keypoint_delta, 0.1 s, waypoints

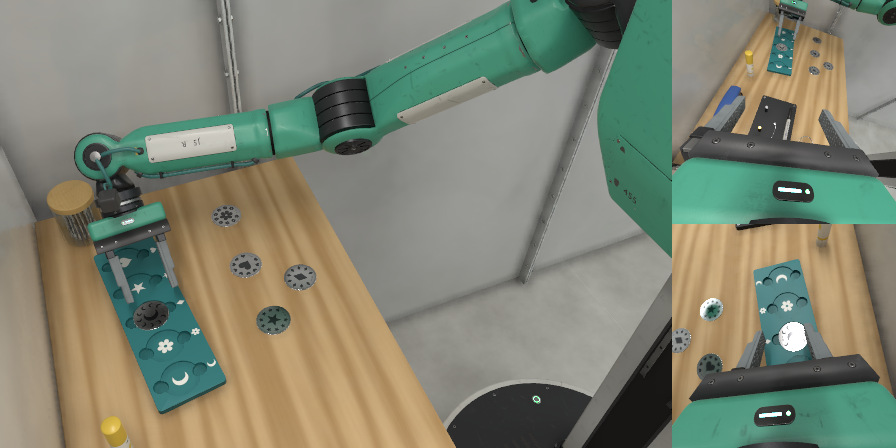R -272 791 600, 31 73 -61, -89 -1 -46, 58. L -43 639 199, -40 53 75, 87 -5 50, 110. Camera 854, 1 73 68, 100 -2 0

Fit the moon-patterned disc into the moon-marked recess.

R490505493502501505504502501 L501500500499500500499499500
